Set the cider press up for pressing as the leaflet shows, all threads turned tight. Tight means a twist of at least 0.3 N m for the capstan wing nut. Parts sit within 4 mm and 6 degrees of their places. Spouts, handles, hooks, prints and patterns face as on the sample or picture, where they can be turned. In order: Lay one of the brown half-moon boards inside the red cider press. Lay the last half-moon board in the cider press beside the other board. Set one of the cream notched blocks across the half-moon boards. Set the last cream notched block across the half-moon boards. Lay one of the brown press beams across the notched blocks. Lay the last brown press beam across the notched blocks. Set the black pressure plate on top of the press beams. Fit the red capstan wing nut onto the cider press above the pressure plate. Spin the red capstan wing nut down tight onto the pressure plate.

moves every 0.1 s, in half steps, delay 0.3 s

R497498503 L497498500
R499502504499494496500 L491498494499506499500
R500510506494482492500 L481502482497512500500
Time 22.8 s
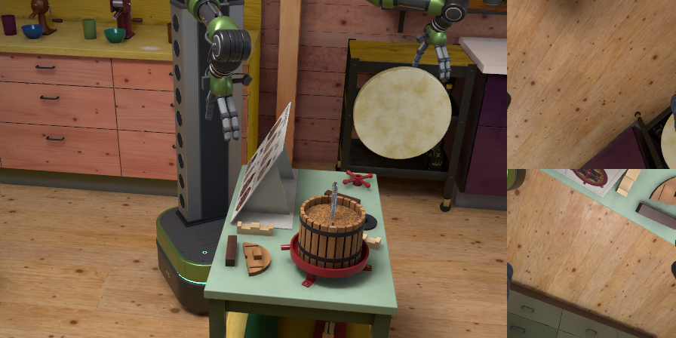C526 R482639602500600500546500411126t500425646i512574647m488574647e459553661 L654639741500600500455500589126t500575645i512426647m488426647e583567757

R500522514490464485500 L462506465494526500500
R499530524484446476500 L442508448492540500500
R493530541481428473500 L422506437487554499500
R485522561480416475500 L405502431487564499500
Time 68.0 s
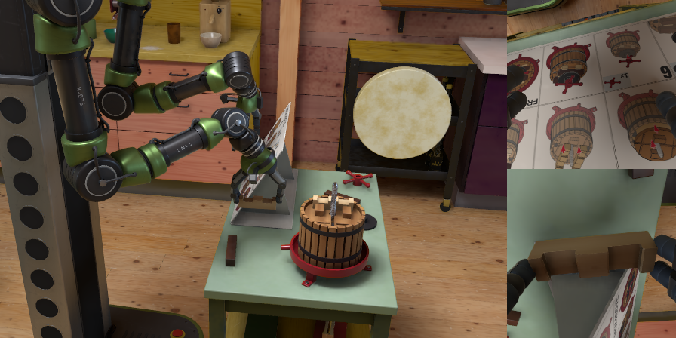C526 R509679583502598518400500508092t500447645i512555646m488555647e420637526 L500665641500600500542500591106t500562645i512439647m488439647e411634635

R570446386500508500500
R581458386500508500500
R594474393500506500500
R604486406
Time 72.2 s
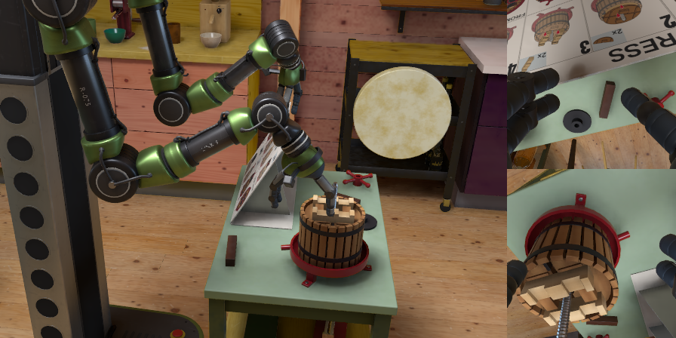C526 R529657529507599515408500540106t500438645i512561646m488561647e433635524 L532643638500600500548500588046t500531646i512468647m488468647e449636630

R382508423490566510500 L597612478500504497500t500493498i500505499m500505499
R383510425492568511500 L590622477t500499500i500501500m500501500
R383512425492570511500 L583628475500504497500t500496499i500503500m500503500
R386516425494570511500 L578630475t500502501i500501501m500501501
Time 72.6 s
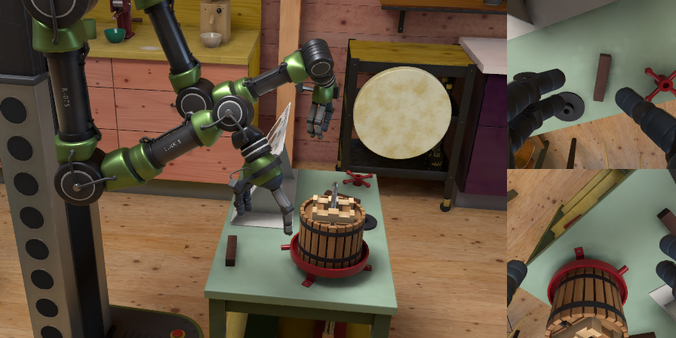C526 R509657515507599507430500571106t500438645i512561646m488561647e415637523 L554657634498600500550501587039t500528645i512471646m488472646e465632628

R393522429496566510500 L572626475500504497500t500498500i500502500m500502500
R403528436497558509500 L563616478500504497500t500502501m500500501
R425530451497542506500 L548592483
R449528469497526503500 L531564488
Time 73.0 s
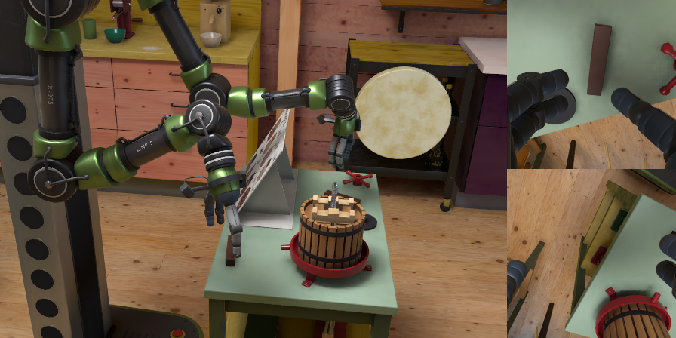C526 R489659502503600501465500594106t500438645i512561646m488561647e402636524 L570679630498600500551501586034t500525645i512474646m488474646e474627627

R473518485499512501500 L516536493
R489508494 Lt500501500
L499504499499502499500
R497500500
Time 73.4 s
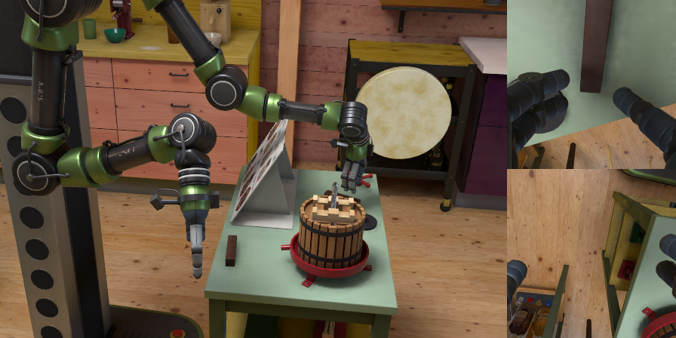C526 R476664494500600500489500599106t500438645i512561646m488561647e394634527 L578694627499600500553500585035t500526645i512474646m488474647e485621625

hold
L497502500
L499512501
L499526501
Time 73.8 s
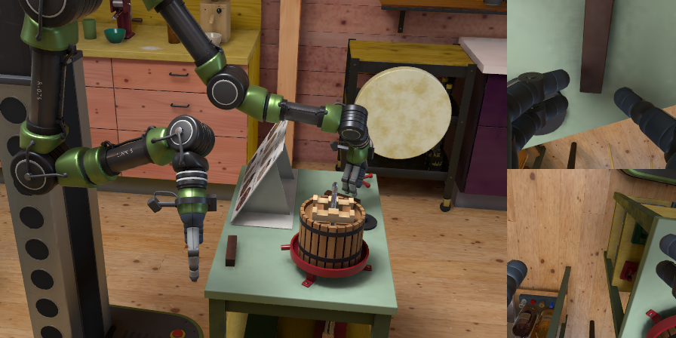C526 R476665493500600500490500599106t500438645i512561646m488561647e393634528 L579695627499600500553501585036t500527645i512474646m488474647e486620624

L499536501
L499542501t500496500i500503500m500505499
L499538501500498497500t500489500i500510500m500506499
L497528500t500490500
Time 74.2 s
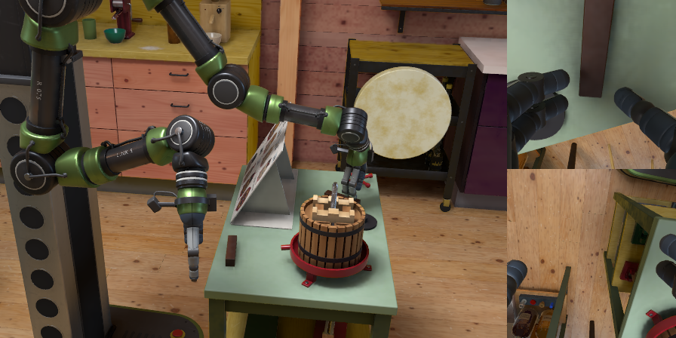C526 R476665493500600500490500599106t500438645i512561646m488561647e393634528 L579698627499600500553501585036t500527645i512474646m488474647e487620624

L497516500t500495500i500504500m500505500
L499506499500500500500m500504500
Li500499500m500504500
Lt500496499i500502500m500501500
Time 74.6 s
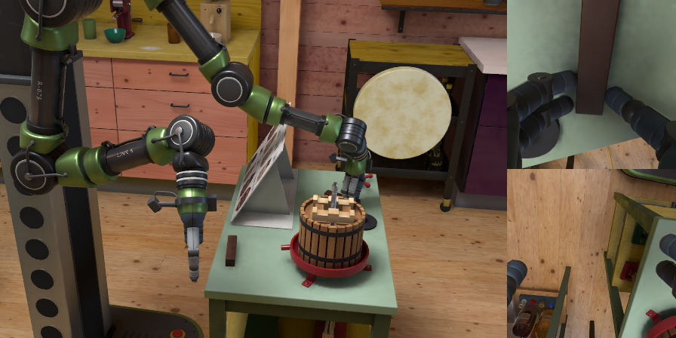C526 R476665493500600500490500599106t500438645i512561646m488561647e393634528 L579705627500600500553500585022t500519646i512481647m488479646e489618624

Lt500488496i500508498m500506498
Lt500482492i500514495m500511495
Lt500481491i500515494m500514494
Lt500482492i500516494m500515494
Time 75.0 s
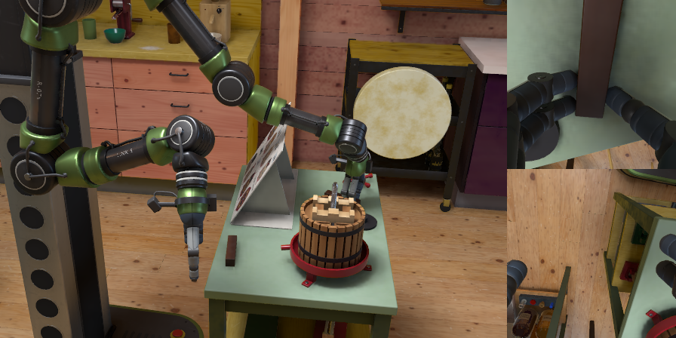C526 R476665493500600500490500599106t500438645i512561646m488561647e393634528 L579705627500600500553500585021t500519646i512481647m488481647e490618624

Lt500483493m500515495
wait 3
L497482500
L497468497
L496454482500504500500
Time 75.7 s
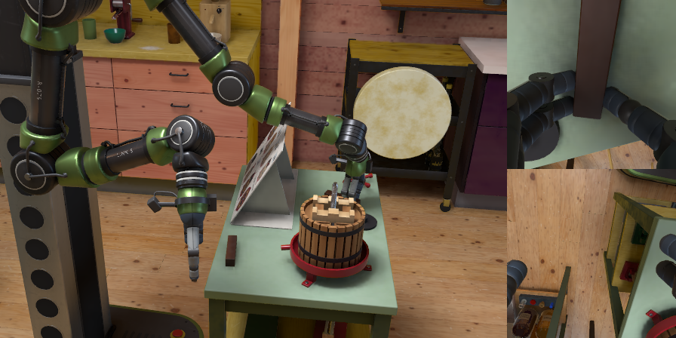C526 R476665493500600500490500599106t500438645i512561646m488561647e393634528 L579705627500600500553500585018t500516644i512482646m488481646e490618624

L494448460500508500500
L492434431500514500500
L489424408500518500500
L488416393500522500500
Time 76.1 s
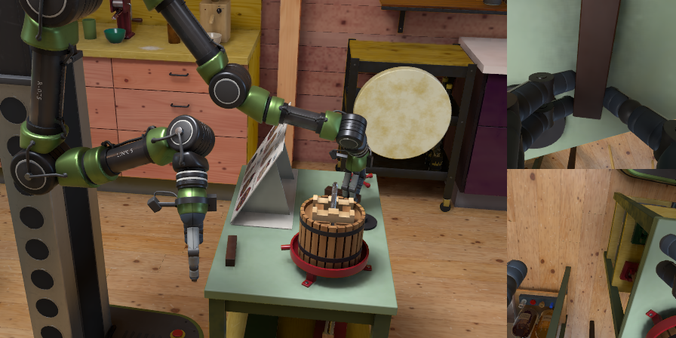C526 R476665493500600500490500599106t500438645i512561646m488561647e393634528 L579700625500600500554500584018t500516644i512482646m488481646e488619624

L489414386500522500500
L488414384499524501500
L488416384499528501500
L488424393499548501500
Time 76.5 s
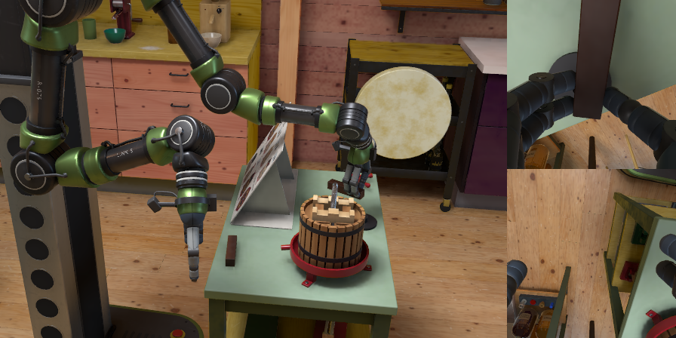C526 R476665493500600500490500599106t500438645i512561646m488561647e393634528 L577687609500600500563500578018t500516644i512482646m488481646e483622619

L488432401500570503500
L488440410500586503500
L487442411501588501500
L484438405500572500500
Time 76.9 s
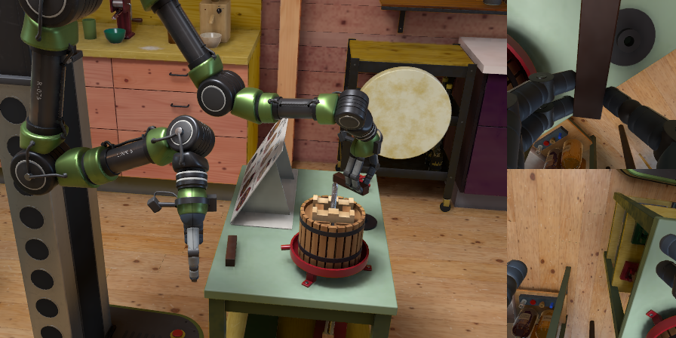C526 R476665493500600500490500599106t500438645i512561646m488561647e393634528 L575673589500600500579501561018t500516644i512482646m488481646e482621612

L479432393500552500500
L474430384497536500500
L467434380499528501500
L458446386500524500500
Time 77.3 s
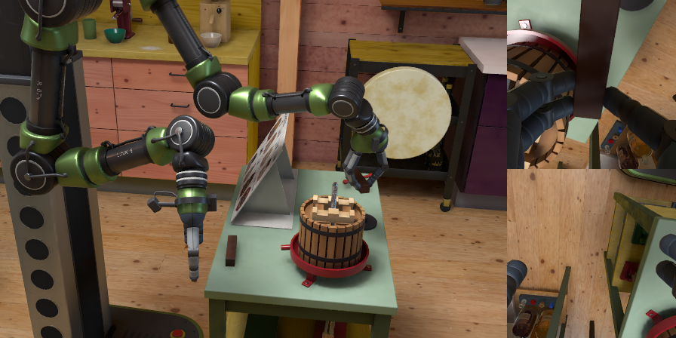C526 R476665493500600500490500599106t500438645i512561646m488561647e393634528 L573662572499600501599501517018t500516644i512482646m488481646e481621608

L448466399500522500500t500484494
L444496425500518500500
L446524452499512501500
L459540479499506501500
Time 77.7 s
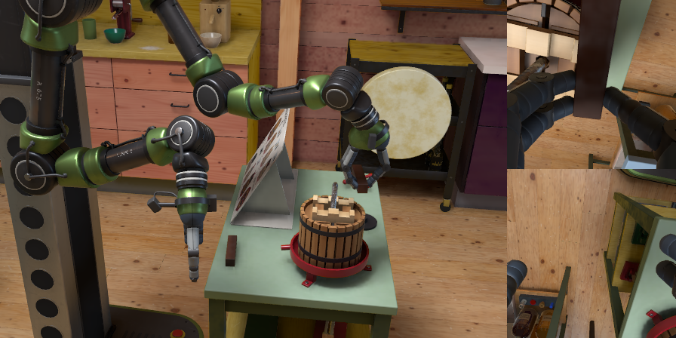C526 R476665493500600500490500599106t500438645i512561646m488561647e393634528 L567651551499600501600501499018t500516644i512482646m488481646e482617599

L475542495
L489528500499502499500
L494514503
hold
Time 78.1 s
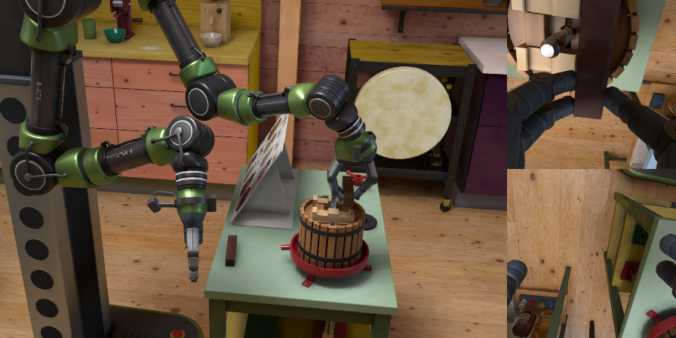C526 R476665493500600500489500599106t500438645i512561646m488561647e393634528 L559655542498600501600502492018t500516645i512482646m488481646e477618596

hold
hold
hold
hold
hold
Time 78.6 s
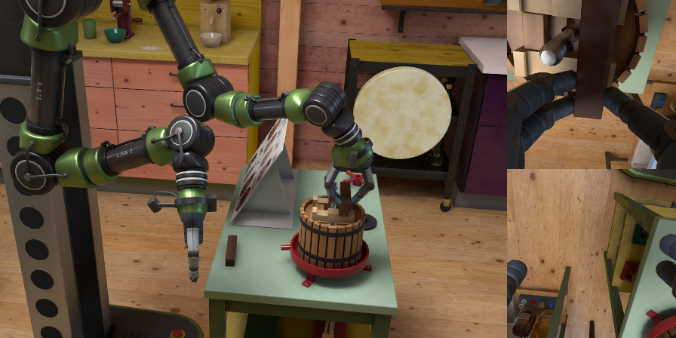C526 R476665493500600500490500599106t500438645i512561646m488561647e393634528 L558658542499600501600501491018t500516645i512482646m488481646e476620597

hold
L497504503501500501500
L497512503504498501500
L499520501504498501500
L497524500
L497520500
L499514501
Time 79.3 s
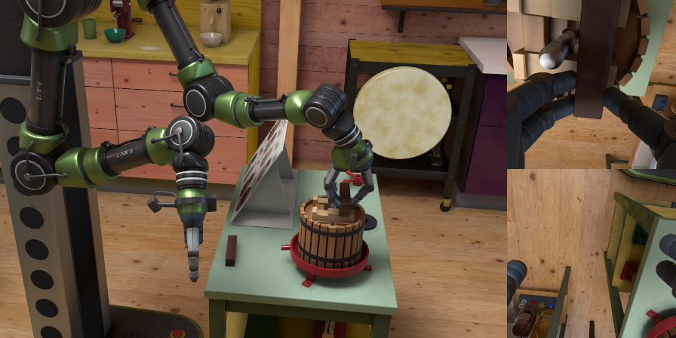C526 R476665493500600500490500599106t500438645i512561646m488561647e393634528 L558660543498600502600502492018t500516645i512482646m488481646e476619597

L499506501
hold
hold
hold
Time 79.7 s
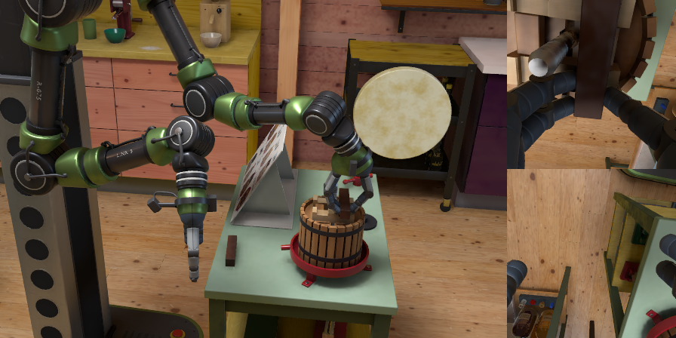C526 R476665493500600500490500599106t500438645i512561646m488561647e393634528 L558663542498600503600502492018t500516645i512482646m488481646e476619597

L499500501t500492497i500508497m500508498
Lt500500499i500501500m500501500
Lt500502500i500498500m500498500
L497496503t500502500i500497500m500497500
L499480501t500503500i500496500m500496500
